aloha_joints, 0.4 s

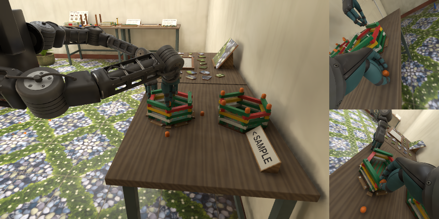R joints 77 2 -66 46 92 -74 -52, 632 78 916, 0 -1 -100, 0 100 -1, 9, tips 15 35 124, 24 57 125, 6 61 125, -10 43 56. L joints 62 75 -77 100 108 -49 -48, 504 338 817, 0 0 -100, -49 87 0, 29, tips 14 -25 124, 24 -69 126, 6 -69 125, -10 -40 66. Torso joints 266. Base. Camera 703 -652 1280, -10 87 -48, 99 11 -1
[1.082, 1.310, -1.341, 1.743, 1.888, -0.859, -0.842, 0.31, 0.014, -0.025, 0.124, 0.024, -0.069, 0.126, 0.006, -0.069, 0.125, -0.010, -0.040, 0.066, 1.346, 0.030, -1.149, 0.808, 1.612, -1.287, -0.912, 0.09, 0.015, 0.035, 0.124, 0.024, 0.057, 0.125, 0.006, 0.061, 0.125, -0.010, 0.043, 0.056, 0.266, 0.000, 0.000, 0.000]

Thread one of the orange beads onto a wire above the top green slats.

[1.081, 1.310, -1.341, 1.743, 1.888, -0.859, -0.843, 0.31, 0.014, -0.025, 0.124, 0.024, -0.070, 0.126, 0.006, -0.069, 0.125, -0.010, -0.040, 0.065, 1.352, 0.035, -1.177, 0.808, 1.638, -1.272, -0.915, 0.00, 0.016, 0.049, 0.119, 0.022, 0.051, 0.123, 0.006, 0.053, 0.121, -0.010, 0.043, 0.056, 0.267, 0.000, 0.000, 0.000]
